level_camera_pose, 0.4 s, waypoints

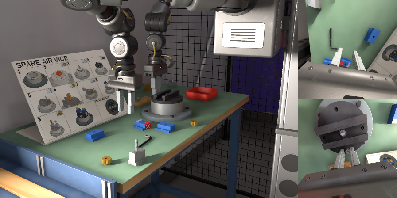R 25 335 1300, 0 100 1, -58 0 -82, 19. L -82 319 1010, -1 100 0, -83 -1 56, 32. Base. Camera 427, 0 27 96, 100 2 0
R506584575500600501442500418019 L479580503499600500417499556032 B500500500

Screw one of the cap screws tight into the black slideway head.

R506584575500600501442500418000 L479580502
